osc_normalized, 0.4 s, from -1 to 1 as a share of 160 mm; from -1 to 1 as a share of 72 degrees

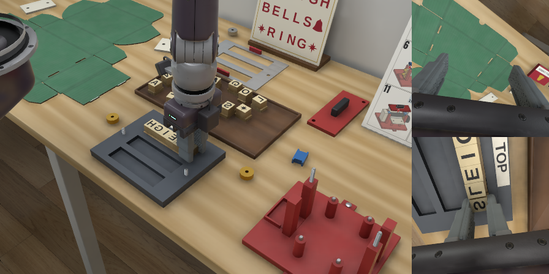R 294 -350 830, 2 5 -100, 91 -41 0, 23. L 459 198 1052, 0 0 -100, 0 100 0, 94. Base. Camera -277 -563 1396, 71 23 -66, 30 -95 -1

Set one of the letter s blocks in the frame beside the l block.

[-0.001, 0.001, -0.003, 0.000, 0.000, 0.000, 1.00, -0.004, 0.001, 0.002, 0.000, 0.000, 0.000, -1.00, 0.000, 0.000, 0.000]
